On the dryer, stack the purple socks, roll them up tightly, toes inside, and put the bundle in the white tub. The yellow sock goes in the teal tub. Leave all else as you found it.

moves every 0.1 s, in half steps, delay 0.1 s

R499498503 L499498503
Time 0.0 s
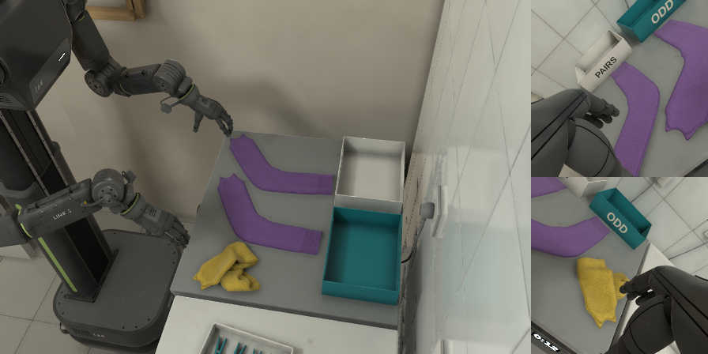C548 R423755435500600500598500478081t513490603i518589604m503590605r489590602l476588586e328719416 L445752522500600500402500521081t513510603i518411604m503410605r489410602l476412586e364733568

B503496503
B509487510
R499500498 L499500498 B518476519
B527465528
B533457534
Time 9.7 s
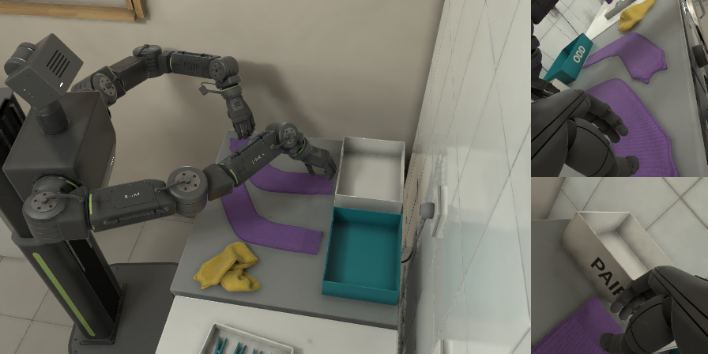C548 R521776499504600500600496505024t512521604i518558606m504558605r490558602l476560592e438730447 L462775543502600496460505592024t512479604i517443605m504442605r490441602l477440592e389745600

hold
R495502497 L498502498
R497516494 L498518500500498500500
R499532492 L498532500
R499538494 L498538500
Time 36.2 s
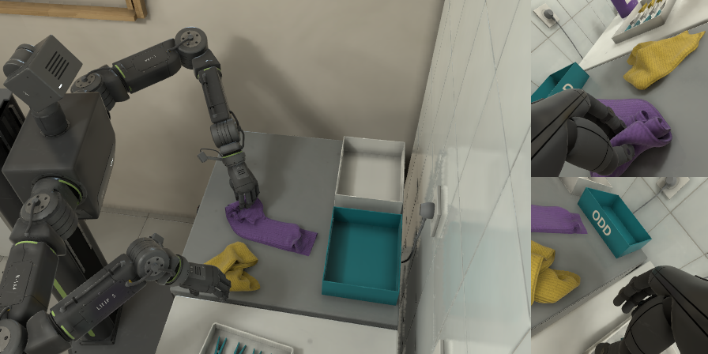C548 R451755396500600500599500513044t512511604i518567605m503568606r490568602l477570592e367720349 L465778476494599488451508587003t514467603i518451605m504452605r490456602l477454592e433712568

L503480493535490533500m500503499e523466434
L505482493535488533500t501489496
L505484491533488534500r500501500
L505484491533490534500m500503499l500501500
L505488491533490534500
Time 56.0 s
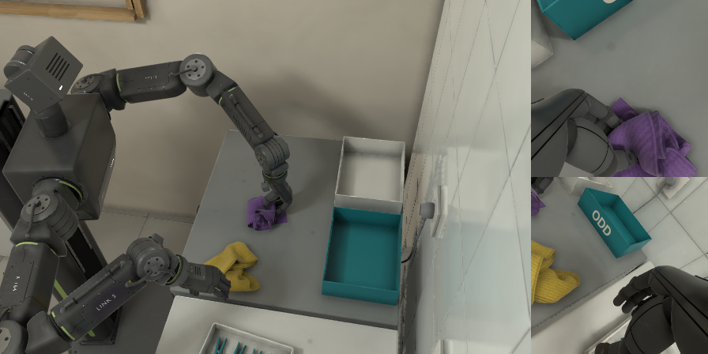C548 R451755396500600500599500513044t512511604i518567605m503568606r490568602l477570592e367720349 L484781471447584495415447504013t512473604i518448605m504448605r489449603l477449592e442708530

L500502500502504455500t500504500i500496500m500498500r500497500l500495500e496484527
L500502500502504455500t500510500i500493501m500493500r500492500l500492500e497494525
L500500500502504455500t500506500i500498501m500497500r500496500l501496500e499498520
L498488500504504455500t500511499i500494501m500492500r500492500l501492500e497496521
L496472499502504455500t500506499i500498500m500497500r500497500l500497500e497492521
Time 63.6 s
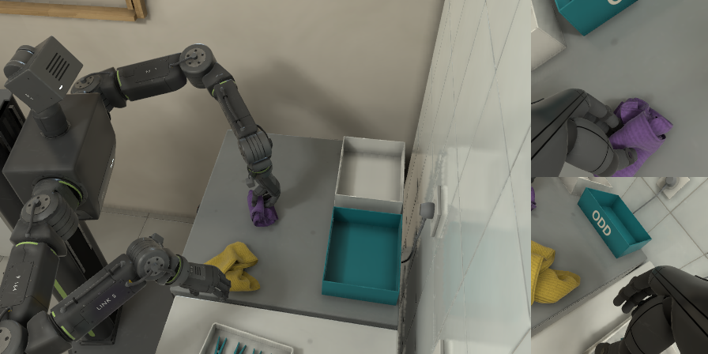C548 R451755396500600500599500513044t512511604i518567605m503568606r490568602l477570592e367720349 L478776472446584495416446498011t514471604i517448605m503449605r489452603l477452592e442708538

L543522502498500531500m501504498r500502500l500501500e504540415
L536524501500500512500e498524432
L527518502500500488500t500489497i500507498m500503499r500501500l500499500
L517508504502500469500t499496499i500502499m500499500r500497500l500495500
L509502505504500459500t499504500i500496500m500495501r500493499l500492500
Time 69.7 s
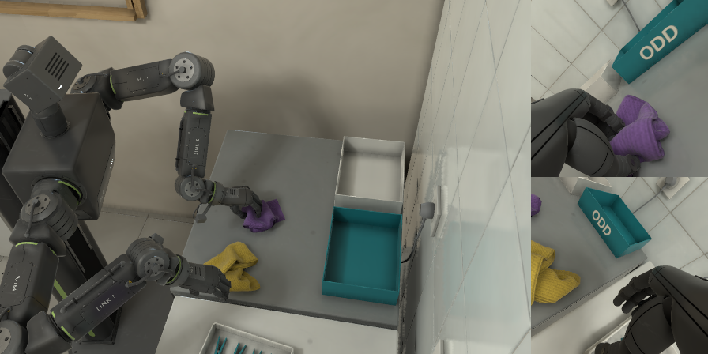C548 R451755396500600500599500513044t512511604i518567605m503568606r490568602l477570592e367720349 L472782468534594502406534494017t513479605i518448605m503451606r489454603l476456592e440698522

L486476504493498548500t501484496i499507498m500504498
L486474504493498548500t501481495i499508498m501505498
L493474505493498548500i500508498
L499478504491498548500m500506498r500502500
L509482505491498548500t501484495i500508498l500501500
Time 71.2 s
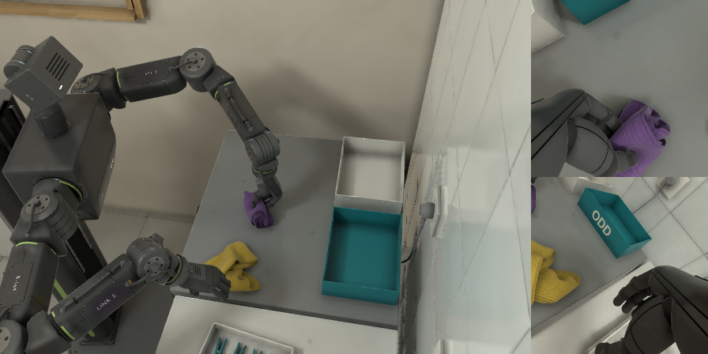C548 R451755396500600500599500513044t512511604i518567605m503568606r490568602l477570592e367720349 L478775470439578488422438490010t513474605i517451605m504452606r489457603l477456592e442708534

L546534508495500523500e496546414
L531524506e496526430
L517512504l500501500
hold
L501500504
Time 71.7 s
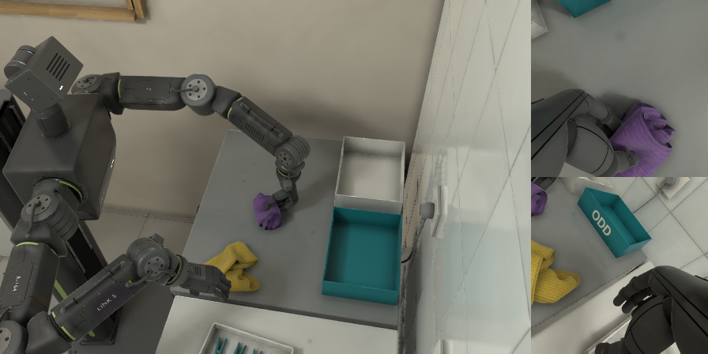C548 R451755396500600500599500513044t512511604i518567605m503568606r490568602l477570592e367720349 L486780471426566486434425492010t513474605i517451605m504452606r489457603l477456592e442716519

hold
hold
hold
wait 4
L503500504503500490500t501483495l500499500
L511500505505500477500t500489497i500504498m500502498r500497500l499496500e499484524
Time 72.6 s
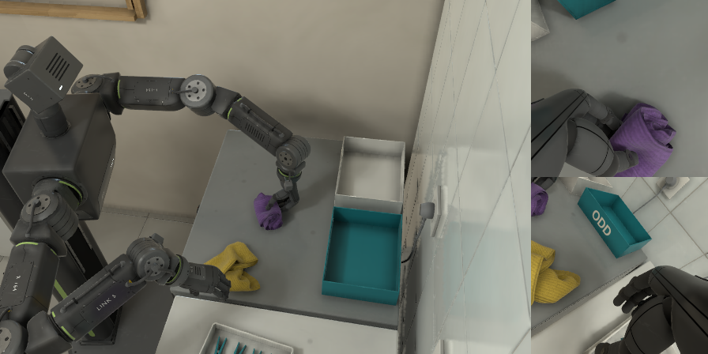C548 R451755396500600500599500513044t512511604i518567605m503568606r490568602l477570592e367720349 L487780471427567486433426492010t513474605i517451605m504452606r489457603l477457592e442716519

L515500504505500467500t499497499i500498500m500497499r500493500l499490500
L517500504505500463500t499498499i500497500m500496499l500492500
L517500504505500463500t499503499i500493500m500492499r500488499l500491500
L515502504507500463500t500500499i500497500m500496500r500494499l501495500
L511502505507500461500t500504500i500493500m500492500r500492500l500492500e497472523
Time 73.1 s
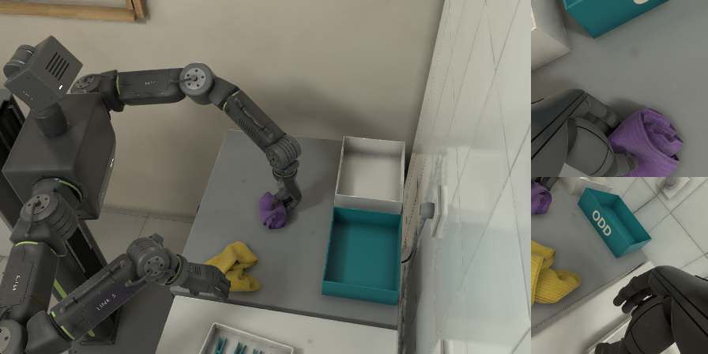C548 R451755396500600500599500513044t512511604i518567605m503568606r490568602l477570592e367720349 L491781472446584490417445489021t512478604i517445605m503445605r489445602l476445592e442709525

L507504503507502461500t500502500i500497500m500497500r500497500l500495500e497480525
L504504501506502459500t501505500i500495500m500495500r500494500l500493500e499486522
L502504502506502459500t501501499i500498500m500499500r500497500l500497500e499488520
L502504500506502459500t501503499i500495500m500495500r500494500l500494500e498490516
L500506500507502461500t501500499i500497500m500497500r500497500l500497500e500498514
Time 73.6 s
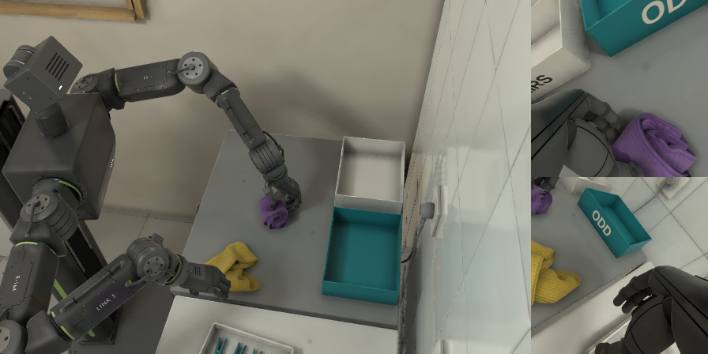C548 R451755396500600500599500513044t512511604i518567605m503568606r490568602l477570592e367720349 L493781472472596495405472488036t512487604i518439605m503439605r489439602l477437592e442705530

L502506502505500467500t501502500i500494500m500495500r500494500l500494500
L502506502506500473500m500496500e501508506
L504506501505500479500t501501500i500495500m500495500r500495500l500495500
L504502501504500483500e501510506
L505492503504500485500t502500501i500496500m500496500r500496500l501496500e501512510
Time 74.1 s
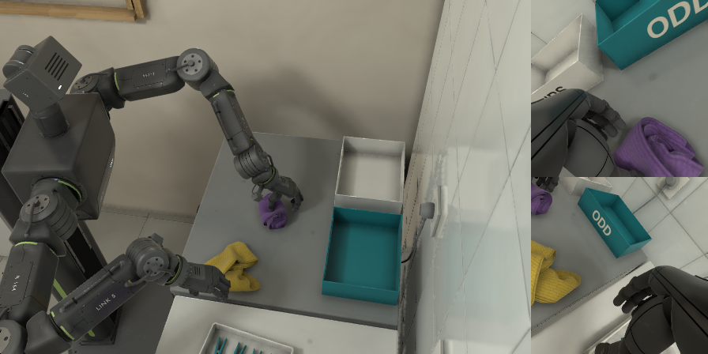C548 R451755396500600500599500513044t512511604i518567605m503568606r490568602l477570592e367720349 L495781472489599498401489488048t512493604i518433605m503433605r489432602l476431592e442705532

L505480503504500485500i500497500m500497500e502512514
L503466504504500483500t502501501i500495500m500495500r500495500l500496500
L496454503502500484500
L490444501502500484500t502503500i500494500m500494500r500494500l500496499
L484442500502500486500m500496500l500497499
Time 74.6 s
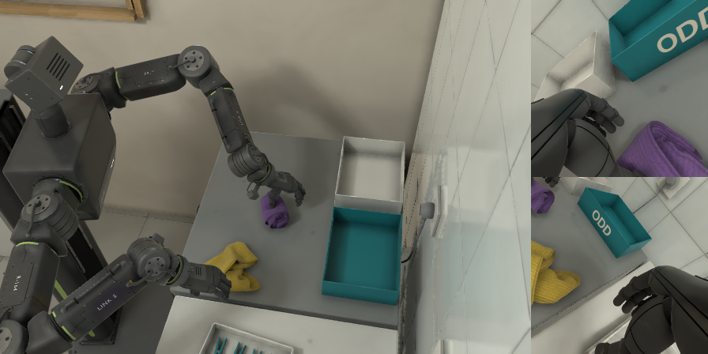C548 R451755396500600500599500513044t512511604i518567605m503568606r490568602l477570592e367720349 L495774472501600500401501488058t513496605i518426605m503426605r489426602l477425592e441703535

L488456502t500502500l500497499
L492476501t499500500
hold
hold
Lt499500500
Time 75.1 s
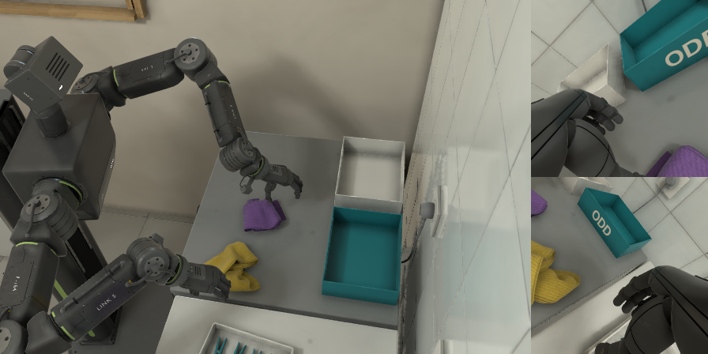C548 R451755396500600500599500513044t512511604i518567605m503568606r490568602l477570592e367720349 L494769472505600501401505488062t513498604i518424605m503424605r489423602l476422591e440700536

hold
hold
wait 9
L482514490498502514500t500498500i500501500m500501500r500503500l500502501
L469530478498504527500t500493500i500503500m500502500r500505500l500504501
L462542473497506533500t500495500i500505500m500504500
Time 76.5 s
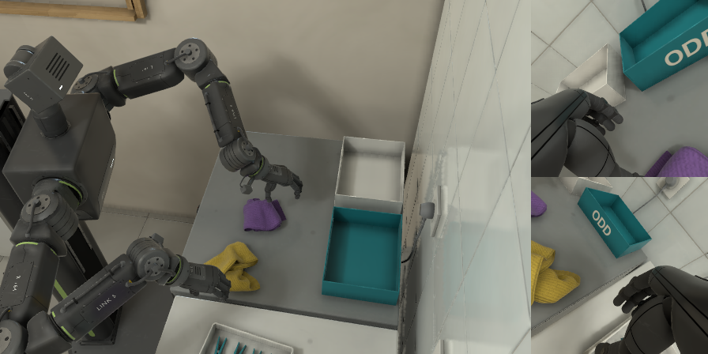C548 R451755396500600500599500513044t512511604i518567605m503568606r490568602l477570592e367720349 L493770471501600501401501489061t513497604i518424605m503424605r489424602l476423591e441701535

L466544477496506529500t500496500i500502500m500502500r500504500l500504500e507526481
L476544487497504523500i500501500m500502500e506528487
L485540496496502517500t500496500i500505500m500505500r500504500l500504500e507526489
L490532499498500512500i500505500
L492520501t500495500m500505500r500505500l500505500
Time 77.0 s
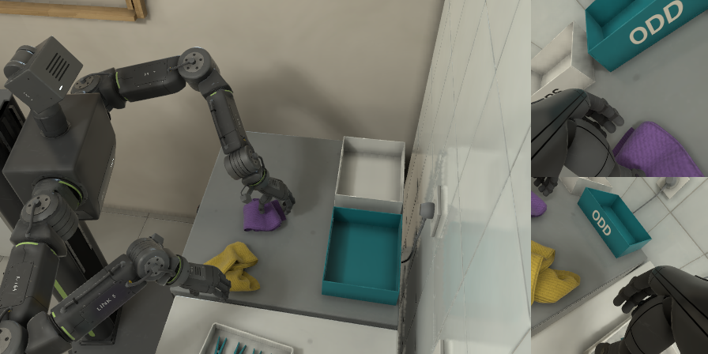C548 R451755396500600500599500513044t512511604i518567605m503568606r490568602l477570592e367720349 L487779467483599499402483492049t513491604i518430605m503429605r489430602l477429592e442707533

L490510501t500496500i500505500m500505500
L490504501i500502500m500501500r500505500l500504500
L490500501t500499500i500502500m500502500r500502500
L490498501t500496500i500505500m500505500r500505500l500505500
L490498501t500496500r500505500
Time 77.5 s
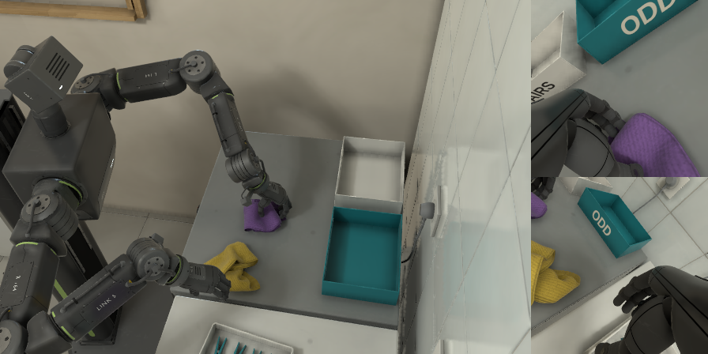C548 R451755396500600500599500513044t512511604i518567605m503568606r490568602l477570592e367720349 L485781467481598499402481492040t513487604i518434605m503434605r489436602l476435592e442707533

L490496499500500498500t500496500i500505500m500505500r500505500l500506500
L488496500501500490500t500496500i500505500m500505500r500504500
L488496500501500482500t500496500i500505500m500505500r500505500l500505500
L486496502502500473500t500496500i500506500m500505500r500505500
L486494500501500467500t500496500i500506500m500505500r500505500l501505500
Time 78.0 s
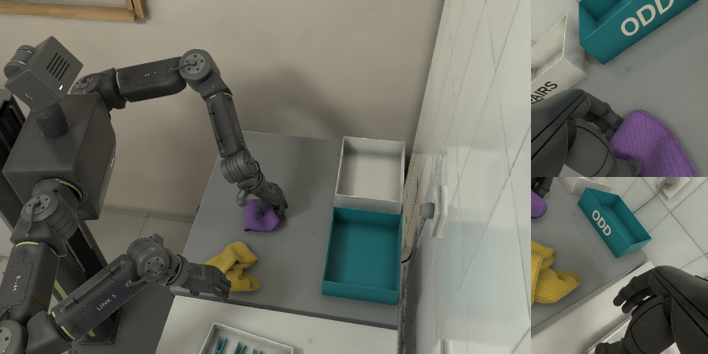C548 R451755396500600500599500513044t512511604i518567605m503568606r490568602l477570592e367720349 L484781467487599499401487492026t512480604i518443606m503442605r489443602l476442592e442706533

L486494500503500465500t500496500i500506500m500505500r500504500
L484494500503500465500t500496500i500506500m500505500r500505500l500505500
L484496500503500465500t500496500i500505500m500505500r500504500l500504500
L486496502503500465500t500496500i500506500m500505500r500505500l500505500e497490480
L488496502502500469500t500495500i500507500m500506500r500506500l500505500
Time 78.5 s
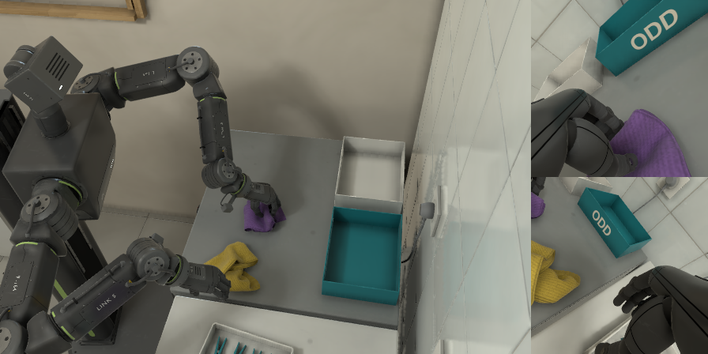C548 R451755396500600500599500513044t512511604i518567605m503568606r490568602l477570592e367720349 L482780467509600501401509492014t512475604i518450606m503449606r489450602l477448592e441703531

L490498501503500475500t501495500i500507500m500506500r500506500l500505500
L490498501t501495500i500508498m500506500r500506500l500505500
L490496501t501494500i500508498m500506500r500506500l500505500
L484494500500500502500t500497499i500504499m500507499r500506500l500505500
L476492499499500506500t501492498i499505498m500503498l500505500
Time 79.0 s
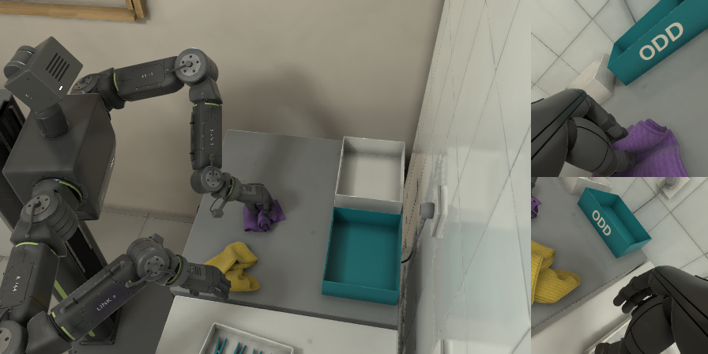C548 R451755396500600500599500513044t512511604i518567605m503568606r490568602l477570592e367721349 L481779467525597502403525492005t512474606i518458606m503456607r489458603l476456592e441702529

L472490500499500508500t501486496i499509497m500504497
L470492500499500508500t502480494i498511496m501505497
L478492501t502479493i498512495m501506497
L486496500
hold
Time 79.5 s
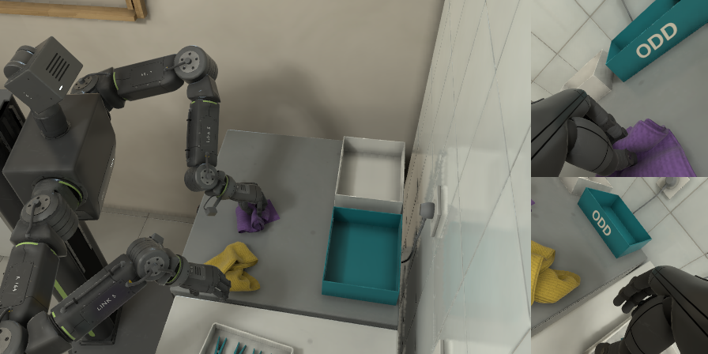C548 R451755396500600500599500513044t512511604i518567605m503568606r490568602l477570592e367721349 L476778466520598502402520492004t511473605i515458605m503457606r489461603l476460592e441701530

hold
hold
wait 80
L500502502498500516500
L502506502496500531500e501500518
L503508504496500543500
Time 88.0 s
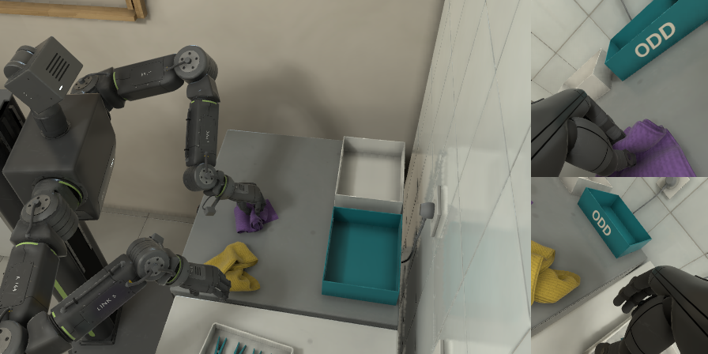C548 R451755396500600500599500513044t512511604i518567605m503568606r490568602l477570592e367721349 L475778466518598502402518492003t511473605i514458605m503457606r489461603l476460592e441701530

L502508502495500547500
L502510502495500547500
L502510502494500545500
L500508502497500535500t503483495i503508497m500503498r500498499l500497500
L496504503497500523500t502489497i503502499m500499499r500494499l500494500
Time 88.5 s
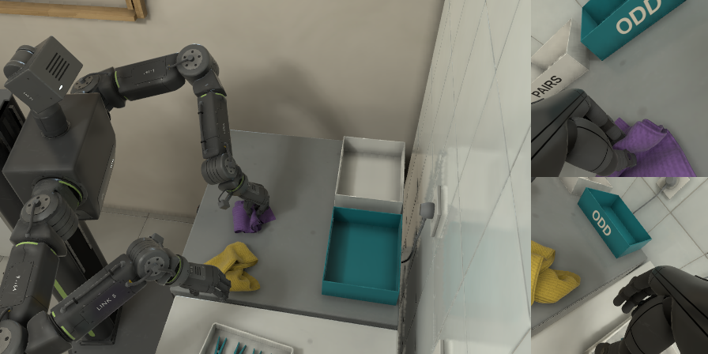C548 R451755396500600500599500513044t512511604i518567605m503568606r490568602l477570592e367720349 L475780466483599499402483492003t511474605i514458605m503458606r489462603l476460592e442705534

L492504501t501499499i502491501m500491500r500489500l499485501
L490500501500500500500t501494499i500494501m500497500r500493500l500495500
L490500501499500494500t501499498i500492498m500492499r501492500l500493500
L490498501501500492500t501495499i501492498m500499500r501498500l501499499
L488500502t501502499i501484497m500494500r500493500l500494500
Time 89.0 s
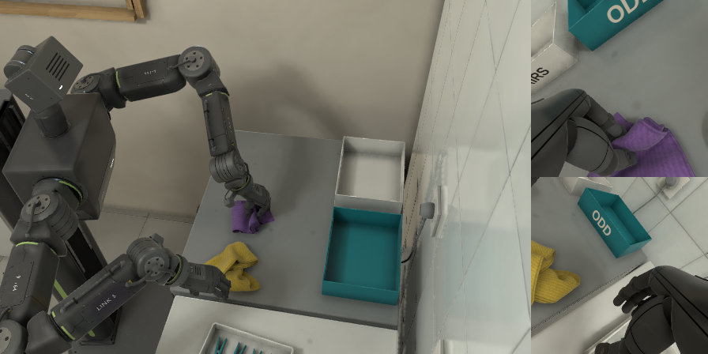C548 R451755396500600500599500513044t512511604i518567605m503568606r490568602l477570592e367720349 L474781466478597498403478492008t512472605i517453607m503451605r489452602l476451592e442705534

L488498502501500494500t501501499i501488498m500498500r500498500l501497500
L488500500501500494500t500508500i500492500m500493500r500493500l500492500
L488498500501500492500t500508500i499501501m500496500l500495500
L490498501t500514500i499498502m500491500r500490500l500491500e497488494
L488498502499500494500t500510500i500500501m500496500r500495500l500495500e497488496
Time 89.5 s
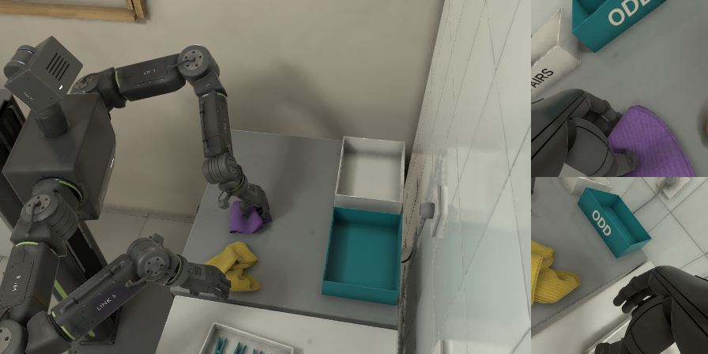C548 R451755396500600500599500513044t512511604i518567605m503568606r490568602l477570592e367720349 L472781466483599499402483492024t513478604i518440605m503443605r490443602l476442592e441704534

L490498501499500494500t500514499i500494500m500492500r500492500l500491500
L490498501499500494500t500508500i500498500m500497500r500497500l500497500
L488500502501500494500t500512499i500493500m500492500r500492500l500493500
L488500502501500494500t500503501m500495500r500495500
L488500502501500492500t500502501i500492500m500492500r500492500l501493500
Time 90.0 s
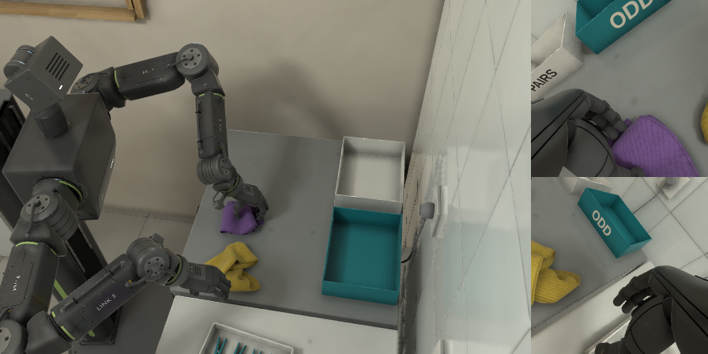C548 R451755396500600500599500513044t512511604i518567605m503568606r490568602l477570592e367720349 L470781466486599499401486492044t513492603i518435605m503435605r490435602l476433592e441702533

L488500500501500492500l501495500
L490500499501500492500t500502500i500494500m500494500r500494500l500495499
L488500500501500490500t500503500i500497500l500497499
L488502502500500488500t500506500i500495500m500495500r500495500l500496499
L488502502500500486500t500504500i500498500m500498500r500498500l500498499
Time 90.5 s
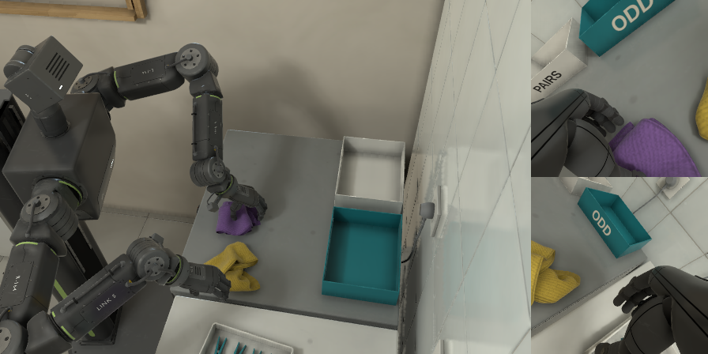C548 R451755396500600500599500513044t512511604i518567605m503568606r490568602l477570592e367720349 L469781466492600500401492492057t513495604i518426605m503426605r489425602l477425592e441702532

L490504501502500484500t500506500i500496500m500497500r500497500l500496499
L490504501501500482500t500505500i500498500
L490502501503500475500
L488500500502500469500t500501500m501500500r500501500l500501500e498494470
L486496500503500461500t500493501i500503500m500502500r500506500l500504501e493484454
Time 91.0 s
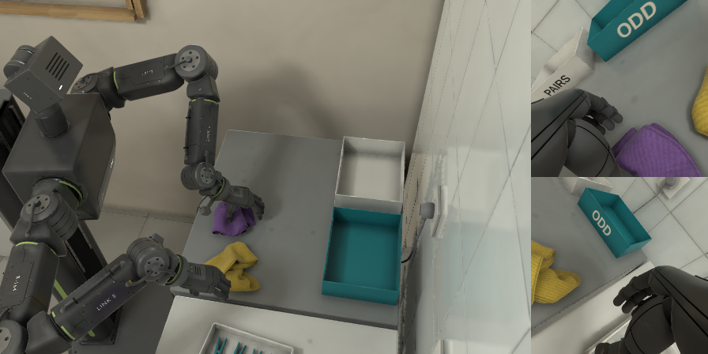C548 R451755396500600500599500513044t512511604i518567605m503568606r490568602l477570592e367720349 L467781466504600501400504492067t512502604i518422605m503422605r489422602l477422590e441701530

L486494500504500457500t501498500i500502500m500501500r500501500l499500500e487472437
L484492498503500453500t501498500i500501500r500503500l499500500e476458415
L486492500504500455500t501493500i500503500m500502500r500503500l499500500e463448394
L492496501503500467500t501499500i500501500m500501500r500501500l500498499e465458412
Li500499500m500499500r500497500l500495498
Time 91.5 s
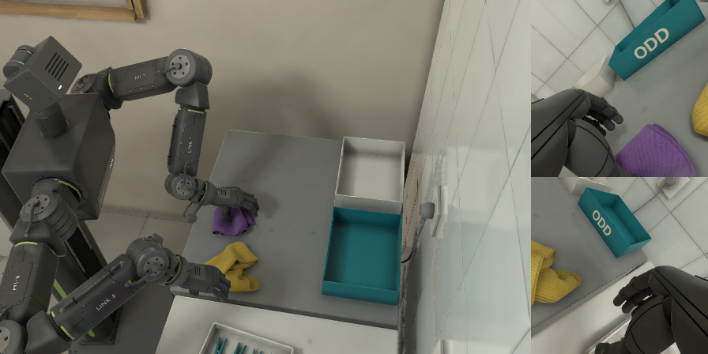C548 R451755396500600500599500513044t512511604i518567605m503568606r490568602l477570592e367720349 L465779465535594502407535492059t511496605i518425605m503424605r489427602l477427592e436692514

Li500498500m500499500l500495498
L501504504501500496500t502502500l499495498
L501504504
Lt502502500
hold
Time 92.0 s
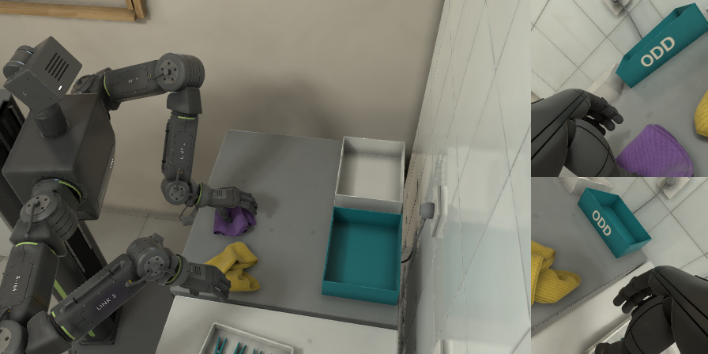C548 R451755396500600500599500513044t512511604i518567605m503568606r490568602l477570592e368720349 L465779465540592503409540493061t512497604i518424605m503424605r489423602l477425592e434691511

hold
Lt502502500
hold
L503504504
L513504508500502500500
L526504512e512510525
L539504517498504502500e521522548
L548506521500506502500e525530559
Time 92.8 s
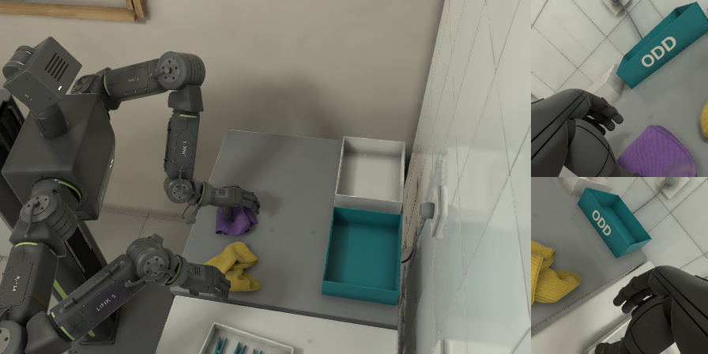C548 R451755396500600500599500513044t512511604i518567605m503568606r490568602l477570592e367720349 L468778466539592503408539494063t514499604i518424605m503424605r489423602l477425592e435691513

L558504526500508502500e523532565
L565506529500508502500t500499500e519528560
L567504529500508500500t499499500e515526561
L567506531500508500500e515534561
L569504531500508500500t498499500e513538563
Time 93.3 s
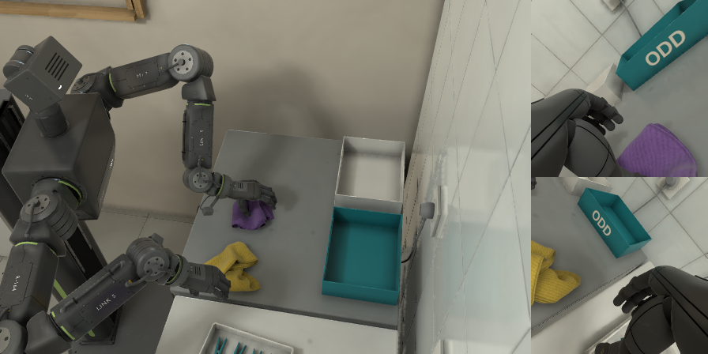C548 R451755396500600500599500513044t512511604i518567605m503568606r490568602l477570592e367720349 L481779471537593501407537499063t514499604i518424605m503424605r489423602l477425592e439697528

L569506531500508502500e511540565
L567504531500508502500e509542561
L561504528500508500500e508544553
L554504525500506500500e505542548
L543504520498506502500t499499501e503540538
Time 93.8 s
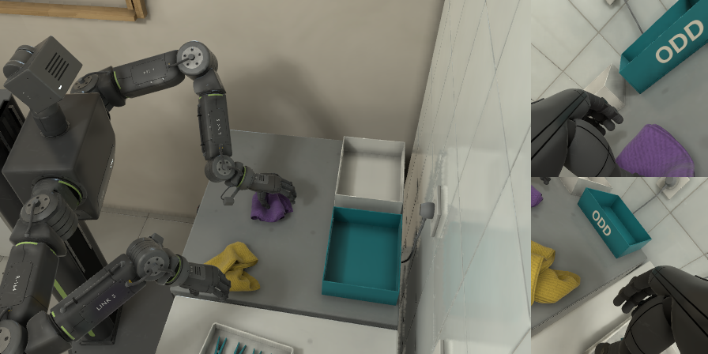C548 R451755396500600500599500513044t512511604i518567605m503568606r490568602l477570592e367720349 L493779475535594499406535504062t513498604i518424605m503424605r489423602l477425591e441703538

Le502528526
hold
L505504505
hold
hold
hold
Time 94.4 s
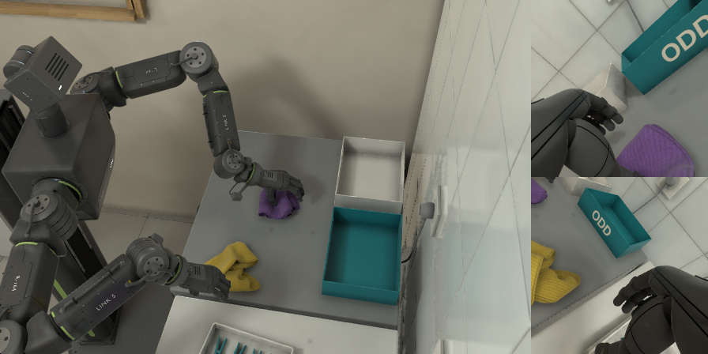C548 R451755396500600500599500513044t512511604i518567605m503568606r490568602l477570592e367720349 L497779477533594498406533505062t513498605i518424605m503424605r489423602l477424591e441707543

Lt499500499
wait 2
L501506508501488504500t500498500i500502500m500502500r500502500l500499500
L499508510500478512500t500494501i500503500r500506500l500504500
L498510512501474520500t500496500i500502500r500502500l500502500
L497510510499476522500t500496500r500505500l500504500
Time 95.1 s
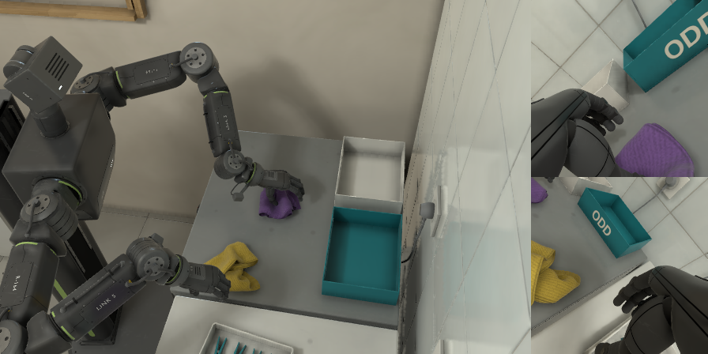C548 R451755396500600500599500513044t512511604i518567605m503568606r490568602l477570592e367720349 L497779478529596500404529499058t512495605i518426605m503425605r489427602l477426592e442708541

L499510508499484524500t500492500i500503500m500502500
L499510506497492525500t500497500i500505500m500505500r500504500l500503500
L499508504497498523500t500498500m500505500
L498506502499500518500t500497500i500505500m500505500r500504500l500503500
Li500504500m500505500
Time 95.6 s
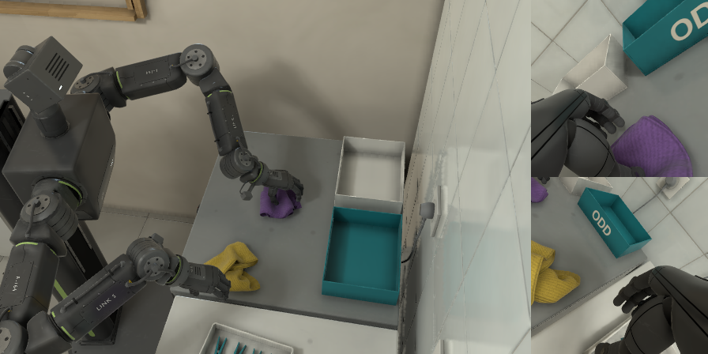C548 R451755396500600500599500513044t512511604i518567605m503568606r490568602l477570592e367720349 L496781479513599501401513490047t513490604i518430605m503430605r489431602l477430591e442708541

L498504502t500496500i500502500m500501500r500505500l500504500
Lt500499500i500502500m500502500r500501500l500501500
Lt500496500i500502500r500505500l500505500
Lt500491499i500505499m500503499
Lt500497500i500503500m500504500r500502500l500502500
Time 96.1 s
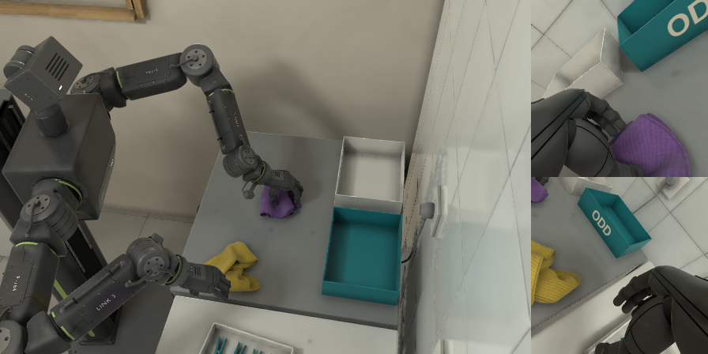C548 R451755396500600500599500513044t512511604i518567605m503568606r490568602l477570592e367720349 L496781479509600501401509490042t513487604i518434605m503433605r490435602l477433592e442708541

Lt500496500i500503500m500502500r500503500l500503500
Lt501492499i500505500m500504500r500503500l500503500
Lt501486497i500508499m500504499r500504500l500504500
Lt501486497i500508499m500505499r500503500l500503500
Lt501490498i500506499m500505499r500504500l500504500
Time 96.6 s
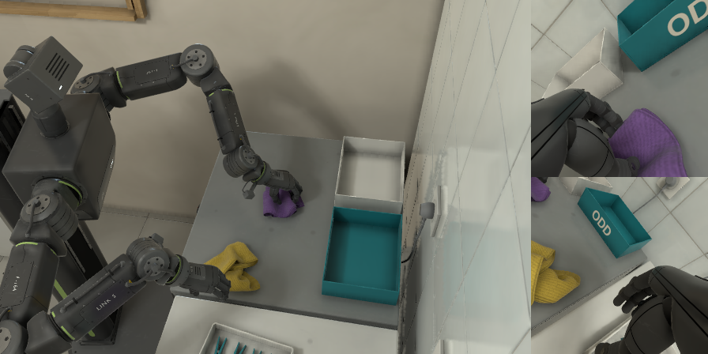C548 R451755396500600500599500513044t512511604i518567605m503568606r490568602l477570592e367720349 L496781479509600501401509490021t513475603i518443605m503439605r490441602l477440592e442708541

Lt500494499i500505499m500504500r500504500l500504500
L498498502t500495499i500504499m500504500r500504500l500504500
Li500504499m500503500r500504500l500503500
Lt500496499i500504499m500503499l500503500
Lt500495499m500503499r500503500l500503500
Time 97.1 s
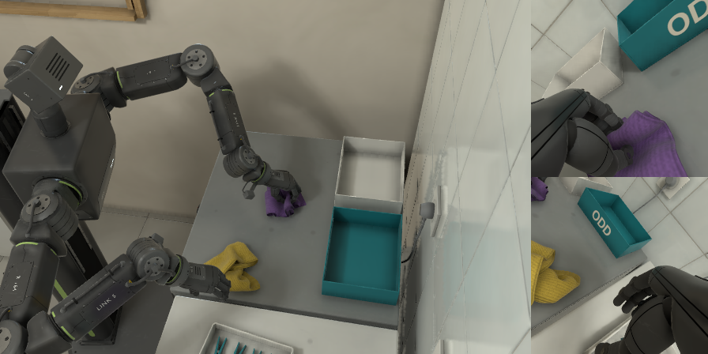C548 R451755396500600500599500513044t512511604i518567605m503568606r490568602l477570592e367720349 L496781479509600501401509490009t513468601i518448604m504445604r490447602l477445592e442708541

L498498502498500502500
Li500504500m500502500r500502500l500502500
Lm500502500r500502500
L498500502500500500500t501495498m500502500l500502500
Lt501494498i499505499m500503500r500502500
Ll500502500
